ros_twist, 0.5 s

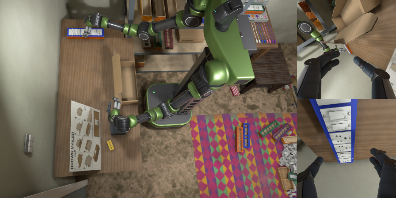R 782 -453 900, 50 0 -87, 0 100 0, 116, tips 0 -67 145, 12 66 147, -12 65 147. L 585 201 1030, 7 -91 -41, 59 37 -72, 33, tips 0 26 145, 12 -25 146, -12 -25 146. Base. Camera 562 626 2367, -15 -31 -94, -99 9 13

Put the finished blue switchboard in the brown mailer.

right_twist: {linear: {x: 0.000, y: 0.003, z: -0.006}, angular: {x: 0.00, y: 0.00, z: 0.00}}
right_gripper: {position: 0.116}
right_thumb: {thumb_x: 0.000, thumb_y: 0.000, thumb_z: 0.000}
right_index: {index_x: 0.000, index_y: 0.000, index_z: 0.000}
right_middle: {middle_x: 0.000, middle_y: 0.000, middle_z: 0.000}
left_twist: {linear: {x: -0.046, y: 0.059, z: -0.061}, angular: {x: 0.31, y: -0.51, z: -0.73}}
left_gripper: {position: 0.034}
left_thumb: {thumb_x: 0.000, thumb_y: 0.000, thumb_z: 0.000}
left_index: {index_x: 0.000, index_y: 0.000, index_z: 0.000}
left_middle: {middle_x: 0.000, middle_y: 0.000, middle_z: 0.000}
cmd_vel: {linear: {x: 0.000, y: 0.000}, angular: {z: 0.000}}
